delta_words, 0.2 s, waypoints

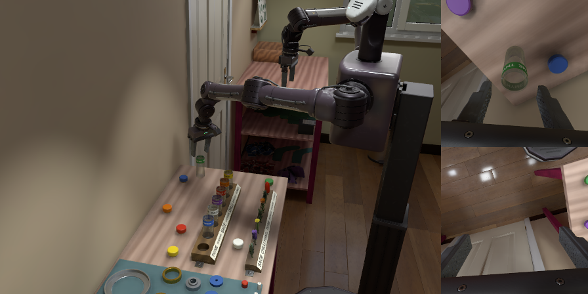R 299 547 1744, 0 100 0, -41 0 -91, 110. L -79 791 1550, -11 98 14, -80 0 -60, 56. Base. Camera 912, 0 44 90, 100 -1 0

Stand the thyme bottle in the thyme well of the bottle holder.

R right 0 L down 22 tipaway 0 B500500500
